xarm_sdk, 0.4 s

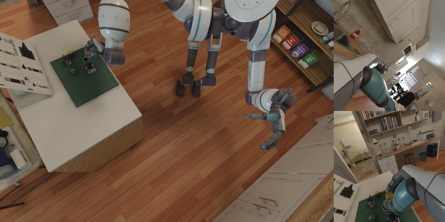R 332 -821 183, 4 -74 -68, -100 -8 3, 19, tips 21 38 152, 30 77 154, 6 78 154. L 791 33 360, 29 -95 -5, -95 -29 -11, 119, tips 21 13 152, 30 -130 154, 6 -130 154. Base. Camera 971 -439 1070, -33 9 -94, -3 99 11
right.set_servo_cartesian([331.9, -820.9, 183.0, 177.5, -47.4, -83.5])
right.set_gripper_position(134)
right.move_thumb(21.2, 38.3, 152.4)
right.move_index(29.8, 77.0, 153.9)
right.move_middle(6.1, 77.9, 154.0)
left.set_servo_cartesian([790.5, 32.8, 360.0, -114.7, -83.3, -138.4])
left.set_gripper_position(850)
left.move_thumb(21.3, 13.5, 151.9)
left.move_index(29.9, -129.6, 153.6)
left.move_middle(5.8, -130.1, 154.5)
base.move(0.0, 0.0, 0.0)

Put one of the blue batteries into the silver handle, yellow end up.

right.set_servo_cartesian([340.7, -846.3, 176.7, 175.9, -43.7, -82.5])
right.set_gripper_position(26)
right.move_thumb(22.3, 52.9, 148.3)
right.move_index(29.9, 67.9, 150.8)
right.move_middle(6.1, 72.3, 152.0)
left.set_servo_cartesian([790.7, 32.8, 359.9, -114.6, -83.3, -138.5])
base.move(0.1, -0.2, 0.0)
